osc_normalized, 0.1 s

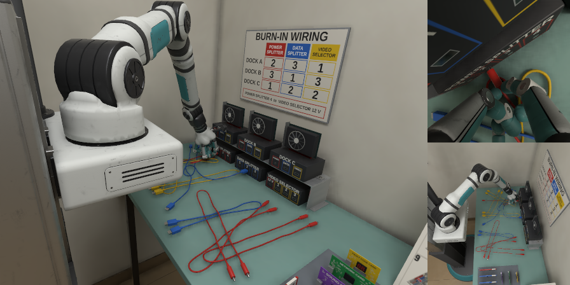R 607 407 828, 48 0 -88, -88 -1 -48, 39, tips 0 28 100, 8 8 145, 16 22 108, -16 22 108, -9 7 145. Base. Camera -40 -470 1305, 55 75 -36, 82 -58 6

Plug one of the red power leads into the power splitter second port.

[0.008, 0.002, 0.004, 0.000, 0.000, 0.000, 0.51, 0.000, 0.000, 0.000, 0.000, 0.000, 0.000, 0.000, 0.000, 0.000, 0.000, 0.000, 0.000, 0.000, 0.000, 0.000, 0.000, 0.000, 0.000]
